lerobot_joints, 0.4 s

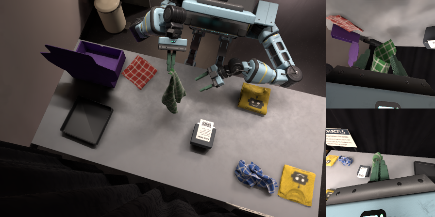R joints 143 21 -48 86 -125 101 30, 610 -128 1285, 85 15 -50, 26 -95 15, 3. L joints 115 42 -72 128 57 -50 40, 505 7 971, 50 -73 -47, 82 57 -2, 59. Torso joints 295. Base. Camera 1033 4 2142, -28 -12 -95, -28 96 -4
{"right_j1.pos": 143.3, "right_j2.pos": 21.1, "right_j3.pos": -47.8, "right_j4.pos": 85.8, "right_j5.pos": -124.9, "right_j6.pos": 100.7, "right_j7.pos": 30.2, "right_grip.pos": 2, "left_j1.pos": 115.1, "left_j2.pos": 42.1, "left_j3.pos": -72.3, "left_j4.pos": 128.2, "left_j5.pos": 57.3, "left_j6.pos": -50.0, "left_j7.pos": 39.8, "left_grip.pos": 54, "t1.pos": 295.0, "forward.pos": 0.0, "left.pos": 0.0, "turn_left.pos": 0.0}

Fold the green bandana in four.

{"right_j1.pos": 143.3, "right_j2.pos": 21.1, "right_j3.pos": -47.8, "right_j4.pos": 85.8, "right_j5.pos": -124.9, "right_j6.pos": 100.7, "right_j7.pos": 30.2, "right_grip.pos": 5, "left_j1.pos": 114.1, "left_j2.pos": 38.8, "left_j3.pos": -71.0, "left_j4.pos": 130.1, "left_j5.pos": 48.8, "left_j6.pos": -54.9, "left_j7.pos": 48.5, "left_grip.pos": 48, "t1.pos": 295.0, "forward.pos": 0.0, "left.pos": 0.0, "turn_left.pos": 0.0}
